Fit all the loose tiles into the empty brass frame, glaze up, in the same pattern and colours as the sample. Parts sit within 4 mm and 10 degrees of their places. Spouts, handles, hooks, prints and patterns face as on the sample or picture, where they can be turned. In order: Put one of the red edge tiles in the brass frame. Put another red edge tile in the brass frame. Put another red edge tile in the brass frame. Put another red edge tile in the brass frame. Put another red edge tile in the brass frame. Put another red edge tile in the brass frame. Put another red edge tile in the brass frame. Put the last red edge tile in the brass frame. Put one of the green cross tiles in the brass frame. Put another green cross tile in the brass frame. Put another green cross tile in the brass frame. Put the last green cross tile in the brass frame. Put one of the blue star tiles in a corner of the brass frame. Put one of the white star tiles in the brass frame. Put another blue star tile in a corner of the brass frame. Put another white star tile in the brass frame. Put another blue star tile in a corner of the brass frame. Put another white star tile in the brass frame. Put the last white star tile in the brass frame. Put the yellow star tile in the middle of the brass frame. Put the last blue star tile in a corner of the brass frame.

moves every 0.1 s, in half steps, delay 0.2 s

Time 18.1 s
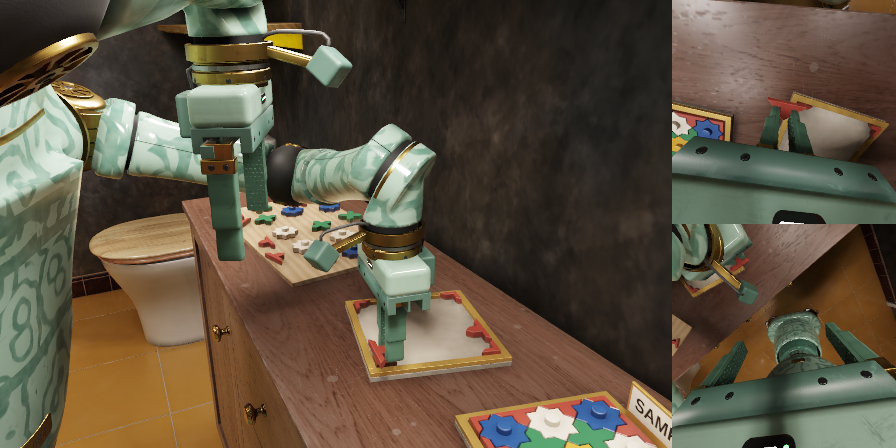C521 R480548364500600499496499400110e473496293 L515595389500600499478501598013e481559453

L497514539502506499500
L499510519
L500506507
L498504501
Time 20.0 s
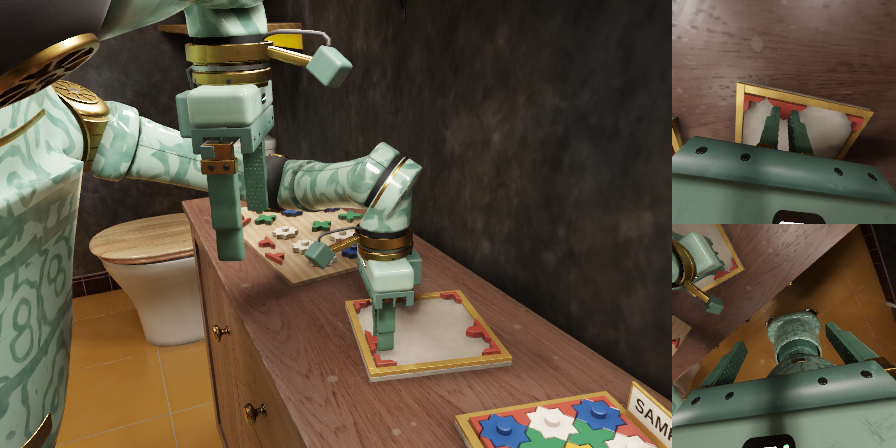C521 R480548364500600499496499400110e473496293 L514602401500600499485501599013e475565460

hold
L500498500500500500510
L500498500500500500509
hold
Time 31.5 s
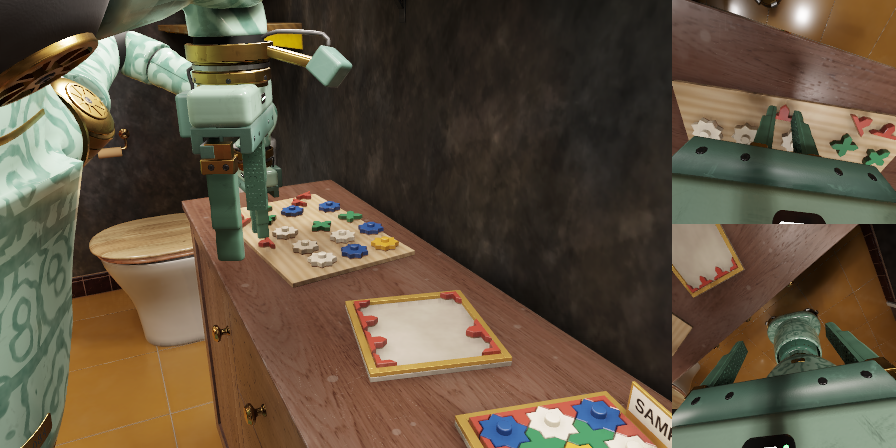C521 R480548364500600499496499400110e473496293 L465597484501600499457501590022e400511501

hold
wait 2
L498504501
L498512501
L500518500
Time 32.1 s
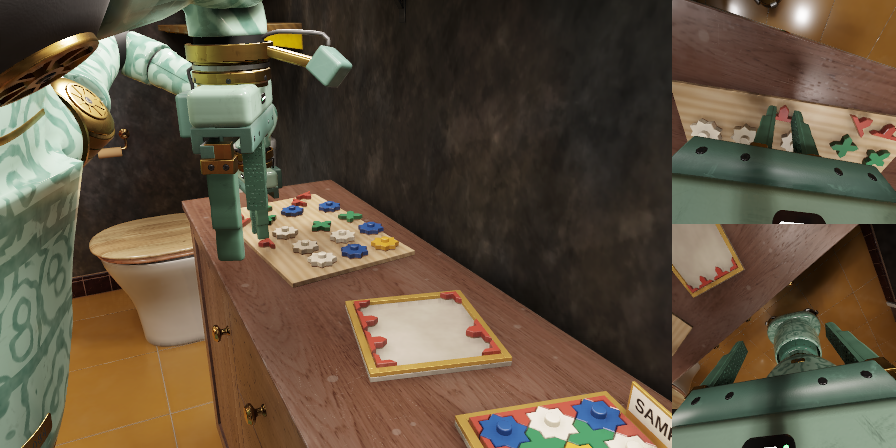C521 R480548364500600499496499400110e473496293 L465597484501600499457501590022e400511501

L500520500
L498516501
L498510501
L500504500
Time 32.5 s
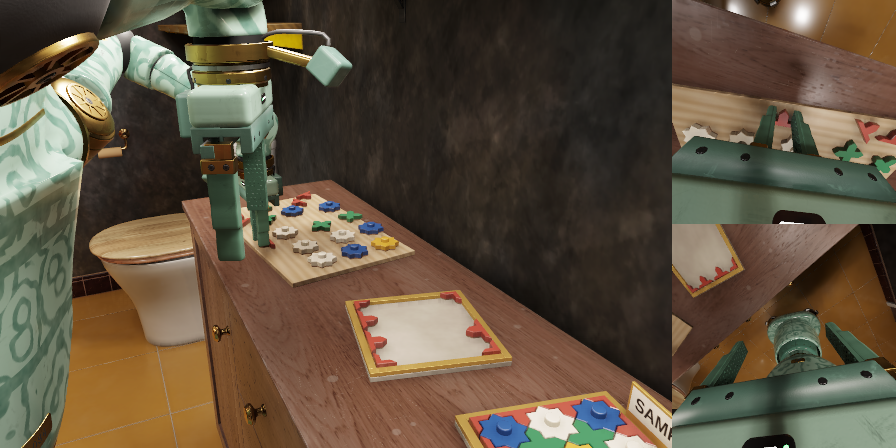C521 R480548364500600499496499400110e473496293 L465601484501600499457501590022e402513502

hold
hold
hold
L498500501503500501478
hold
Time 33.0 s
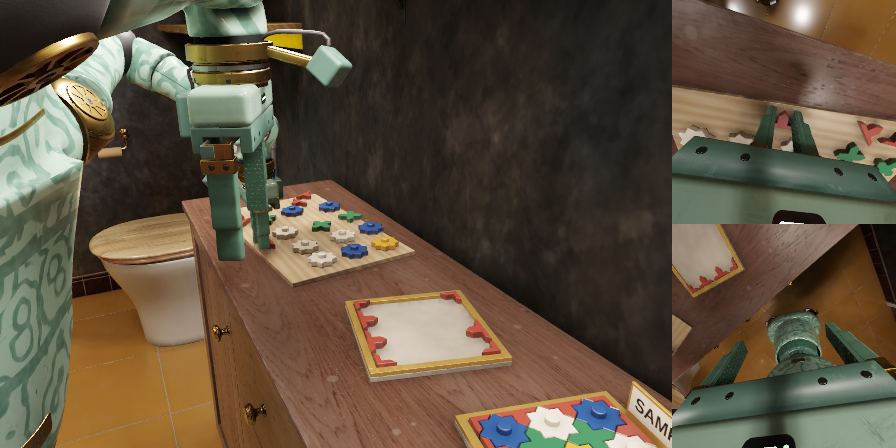C521 R480548364500600499496499400110e473496293 L465602484501600499457501590022e402513502

L499498498500500500500
hold
hold
hold
L500492500
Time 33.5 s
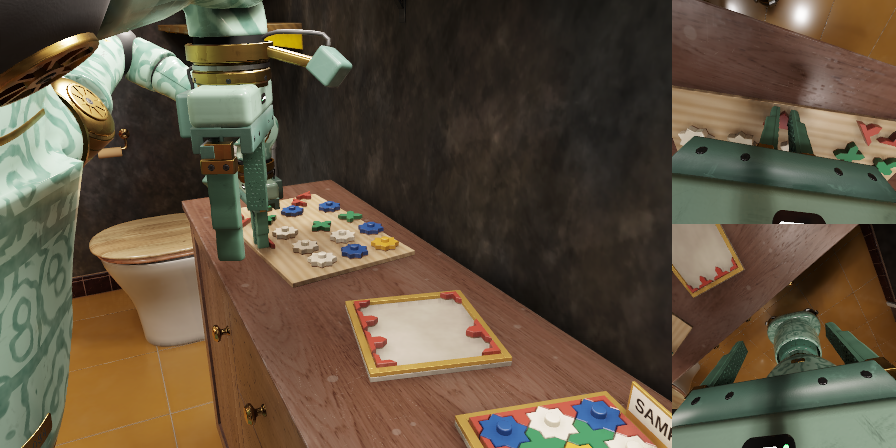C521 R480548364500600499496499400110e473496293 L465602484501600500457501590013e402513502

L500482500
L502468496
L508460490
L526468478500504500500
L545480462500506500500
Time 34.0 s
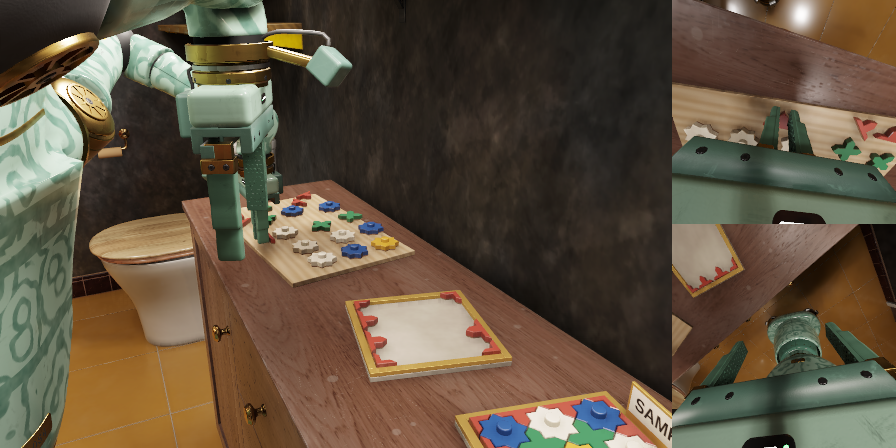C521 R480548364500600499496499400110e473496293 L465597483501600500457500590013e401511502

L564492447500508500500e567570519
L577498434500508500500
L583500428500508500500
L585502427500508500500
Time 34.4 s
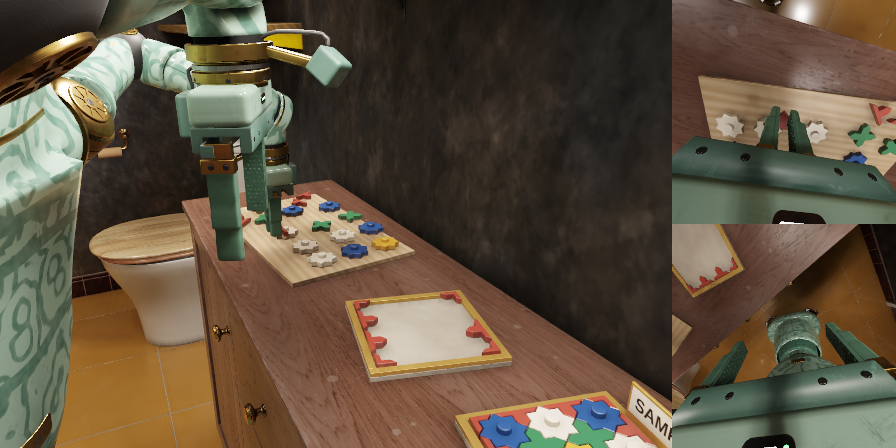C521 R480548364500600499496499400110e473496293 L476593474501600500461500592013e414525505

L586500429499508498500
L585498427499510498500
L584500426502510499500
L584500426502510499500
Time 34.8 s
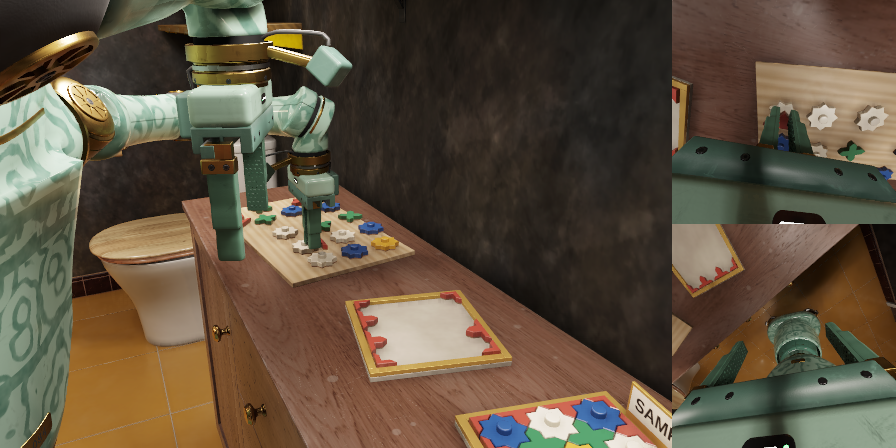C521 R480548364500600499496499400110e473496293 L492593461500600499466501594013e432547502

L583500428502508499500
L583500428501508497500
L583500428501508497500
L583502428499510498500
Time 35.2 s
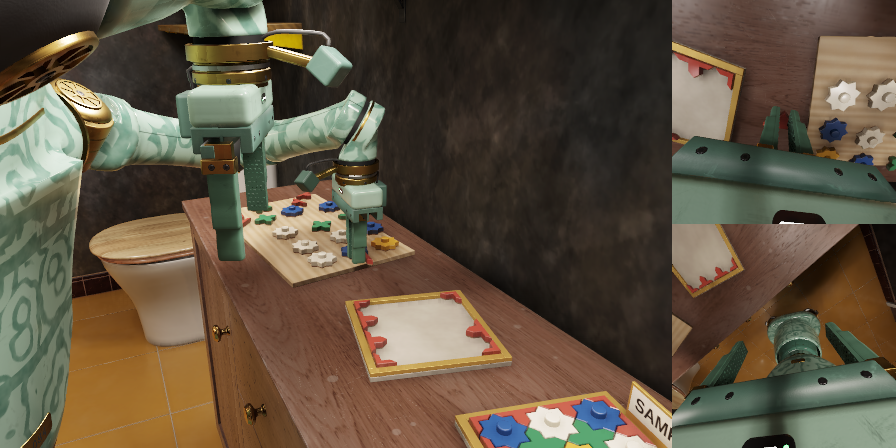C521 R480548364500600499496499400110e473496293 L510593446500600499472501596013e454557488

L582506431499510498500
L581510432501508497500e561514406
L571514440501508497500e550514411
L558516452501508497500e536512423
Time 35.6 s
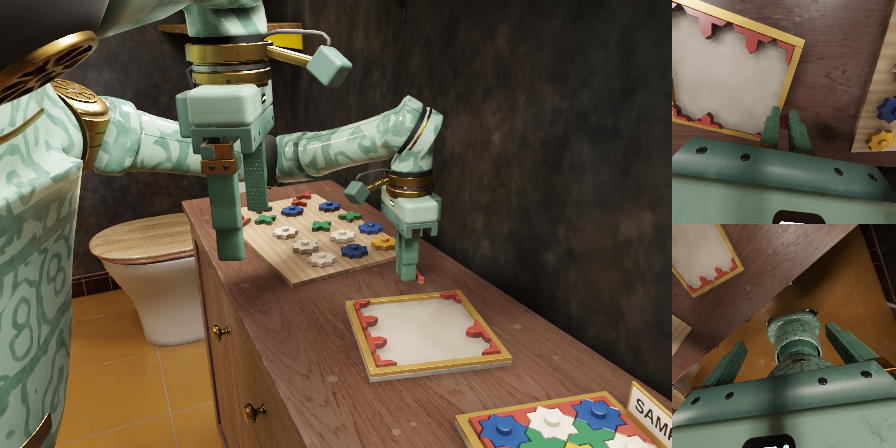C521 R480548364500600499496499400110e473496293 L528594430499600498478501598013e471559471

L539514468501506497500
L524514481501504497500
L510510494
L502508499
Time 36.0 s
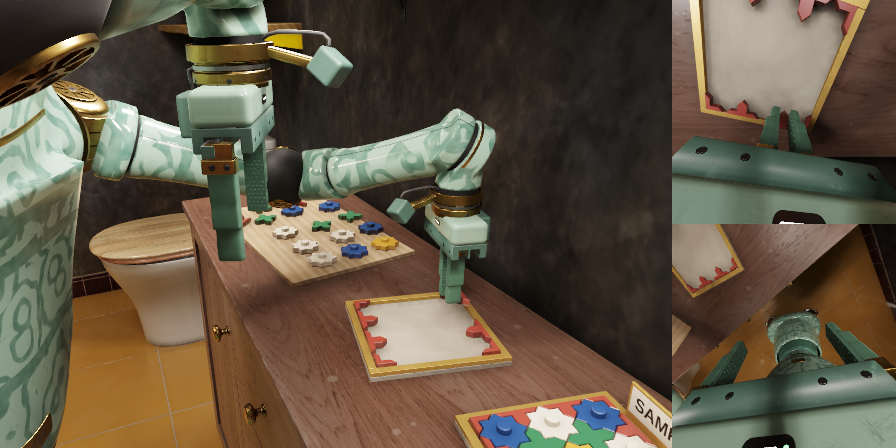C521 R480548364500600499496499400110e473496293 L540597419500600499483501599013e479561454

hold
hold
hold
hold
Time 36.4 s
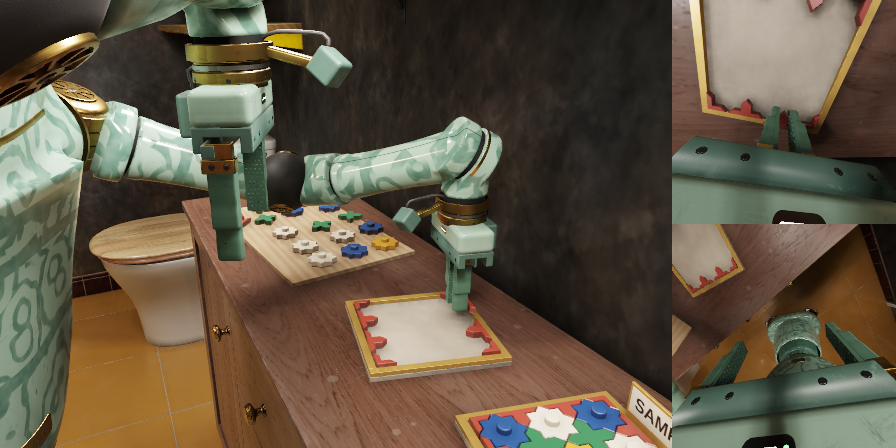C521 R480548364500600499496499400110e473496293 L542599418501600499484501599013e480562452

hold
L500500500
L500502500500502500500
L500506500
L498510501
L498510501
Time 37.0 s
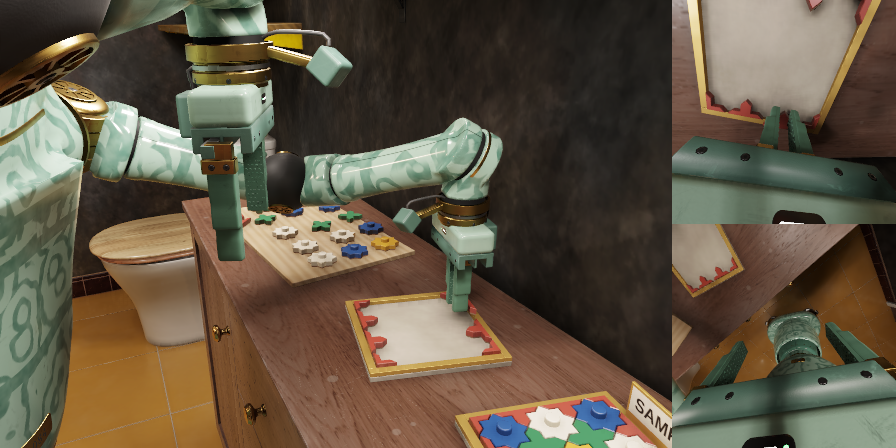C521 R480548364500600499496499400110e473496293 L542599418501600499485501599013e480562452

L498510501
L500508500
hold
hold
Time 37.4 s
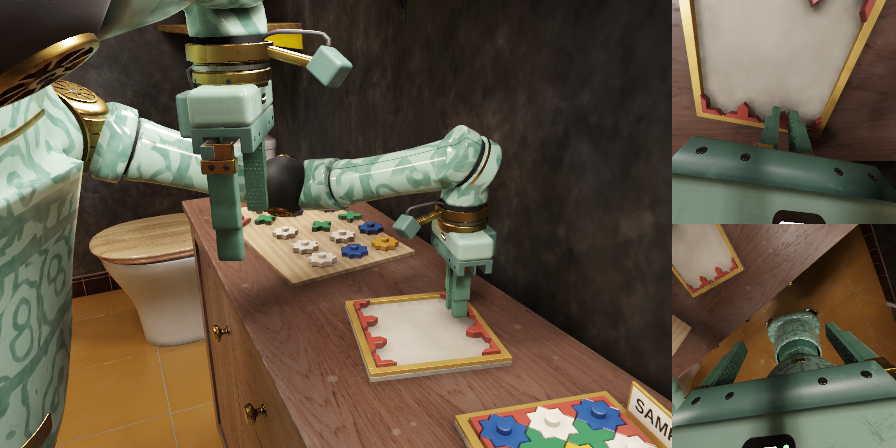C521 R480548364500600499496499400110e473496293 L542602419501600499485501599013e479563452

L497500499
hold
hold
L500498500500500500510
L500498500500500500509
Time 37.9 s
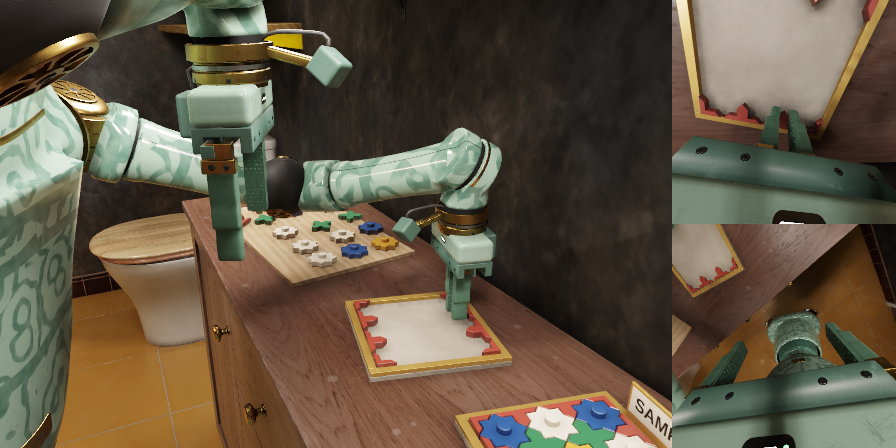C521 R480548364500600499496499400110e473496293 L542602418501600499485501599013e479564452

hold
hold
hold
L497490499
L498478501
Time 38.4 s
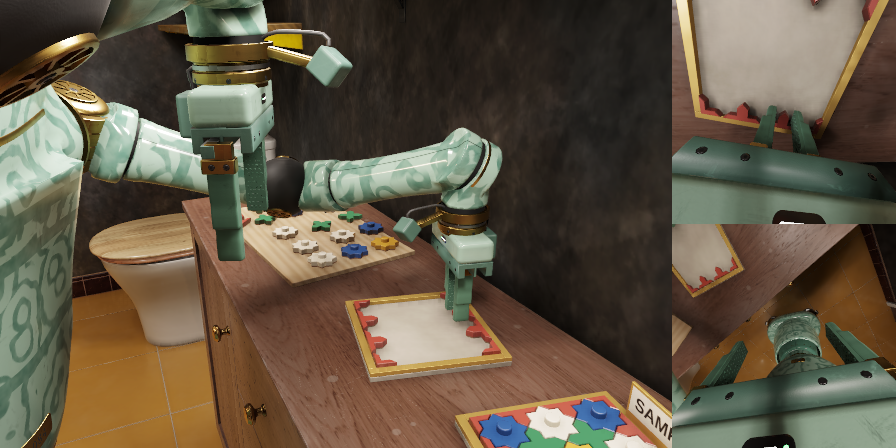C521 R480548364500600499496499400110e473496293 L542602418501600499485501599022e479564452

L496462505
L490452511500498500500
L476460526
L457476546500496500500
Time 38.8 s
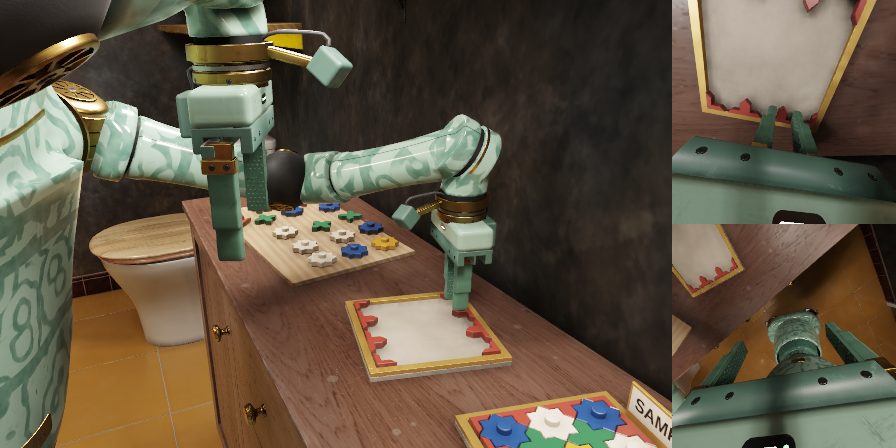C521 R480548364500600499496499400110e473496293 L541595419501600499484501599022e480560454

L440490563501494502500
L427496577499494503500e443502589
L423498582498496501500e432504590
L421500583498496501500e426498587
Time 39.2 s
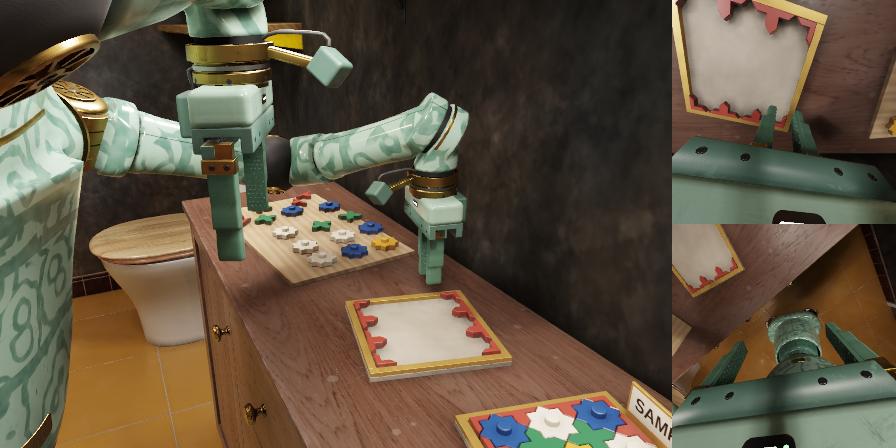C521 R480548364500600499496499400110e473496293 L532592430501600500481501598022e475558466

L420500581499494503500e422490580
L421498583501494502500
L421500583501494502500
L421500583
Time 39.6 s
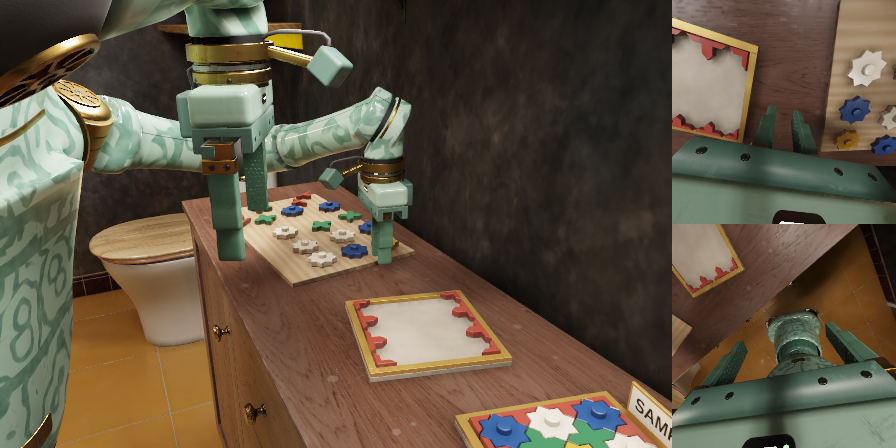C521 R480548364500600499496499400110e473496293 L513592449501600499477501597022e454557488

L419500584499496503500
L420500586498494501500
L420498586500494500500
L421498583501494502500
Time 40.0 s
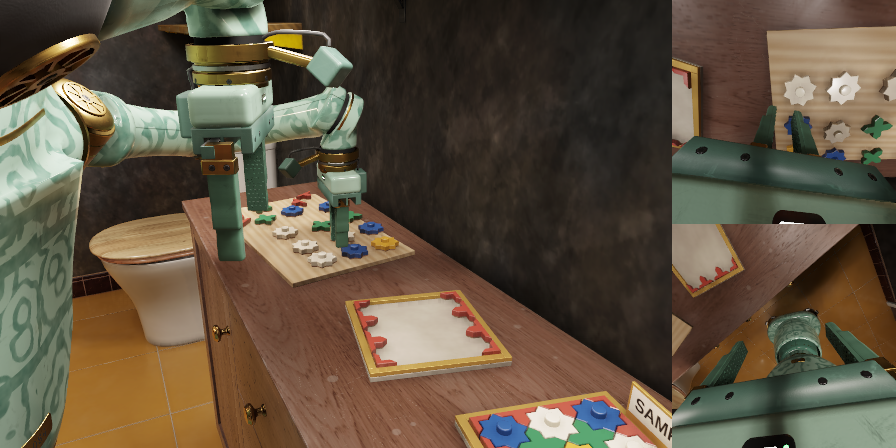C521 R480548364500600499496499400110e473496293 L499592465501600499474501597022e439552498

L423496582501496502500
L422496585500496500500
L422494585500494500500
L421496583500494500500
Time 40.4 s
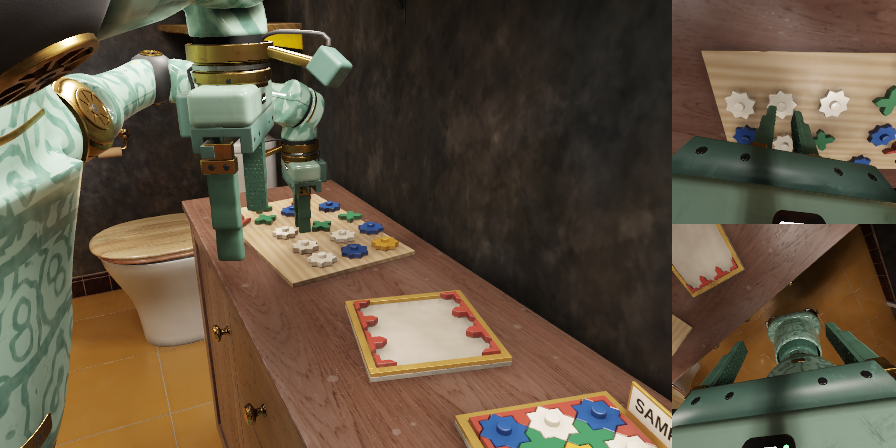C521 R480548364500600499496499400110e473496293 L481592485500600500471501596022e413519504

L423498582500494500500
L423500582500494500500
L421504583500494500500
L424506579e450490485
